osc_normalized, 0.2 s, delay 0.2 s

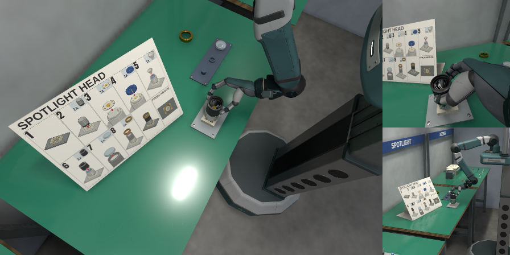R 389 140 108, 35 67 -65, 88 -47 0, 49, tips 15 13 124, 24 78 126, 7 77 125. Camera 345 534 757, 11 -39 -92, -89 -45 8

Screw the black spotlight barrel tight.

[0.005, 0.011, 0.002, -0.366, 0.106, 0.282, -0.18, 0.000, 0.000, 0.000, 0.001, 0.008, 0.000, 0.000, 0.009, 0.000]
